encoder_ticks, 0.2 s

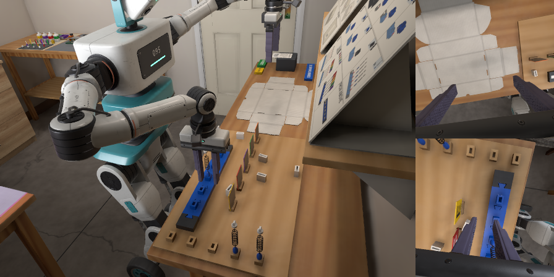R joints 94 56 -98 116 -90 85 -32, 405 -236 106, 0 0 -100, -100 -4 0, 37. L joints 122 58 -106 89 -73 102 -149, 466 363 284, 0 0 -100, 0 -100 0, 128. Torso joints 359. Base. Camera 692 -838 700, -35 75 -56, 93 37 -8
3115,2682,931,3370,1022,3010,1681,37,3438,2711,846,3065,1213,3209,349,128,359,0,0,2048

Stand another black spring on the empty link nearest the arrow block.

3147,2688,900,3265,1046,3004,1566,37,3438,2711,844,3064,1213,3209,348,128,359,0,0,2048
